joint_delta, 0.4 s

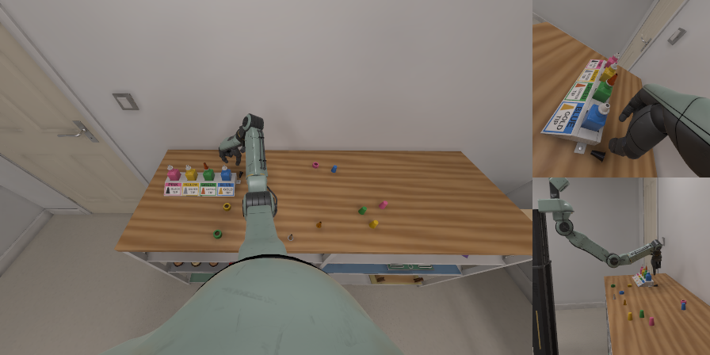R joints -10 47 65 34 -96 -60, 731 233 112, 0 0 -100, 20 98 0, 24, tips 19 26 149, 20 86 151, 8 52 89, -13 48 79. Torso joints 663. Base. Head 5 50. Camera 107 6 758, 64 5 -77, 8 -100 0

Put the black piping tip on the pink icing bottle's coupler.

R528509406514526389499t500500500i500500500m500500500r500500500 B500500500 E501500
